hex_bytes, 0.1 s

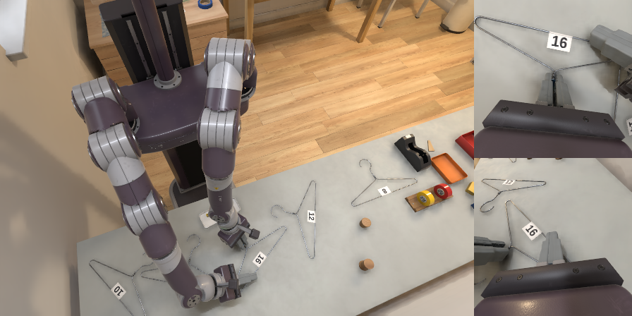R 39 918 89, 80 56 21, 26 -1 -97, 0. L 9 921 196, 28 93 -24, -64 -1 -77, 9. Base. Camera 1739, -1 86 51, 100 1 0

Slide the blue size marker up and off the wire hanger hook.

800800800800800800FFF7EE8077FC800800800EA2800800800
